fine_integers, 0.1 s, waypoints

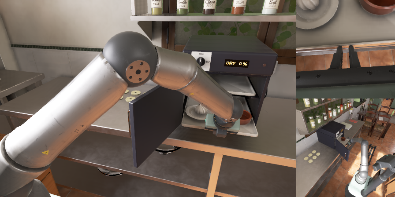R 527 -471 102, 59 1 -81, 1 -100 0, 13. Base. Camera -129 -383 570, 85 26 -46, 29 -96 -2
52750,-47074,10235,-29828,-67,-9713,1325,0,0,0

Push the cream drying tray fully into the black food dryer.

59623,-47139,10068,-29518,-53,-10531,1325,1,53,0
